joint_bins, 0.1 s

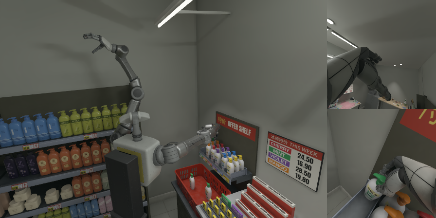R joints 83 34 -82 24 -95 42 -142, 930 -258 1055, 16 16 -97, 92 -38 9, 18, tips 16 33 134, 26 67 135, 7 67 135, -11 47 60. L joints 150 15 62 59 144 -56 70, 60 357 2043, -63 76 -17, 57 29 -77, 104, tips 9 10 133, 25 -112 135, 6 -113 135, -11 -113 131. Torso joints 800. Base. Camera -729 -760 1855, 81 54 -25, 54 -84 -7

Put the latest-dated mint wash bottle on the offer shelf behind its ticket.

128 127 128 127 128 128 127 7 128 126 129 128 129 129 129 129 128 128 128 128 128 128 128 128 128 128 128 255 128 128 128 128 128 128 128 128 128 128 128 128 128 128 128 128
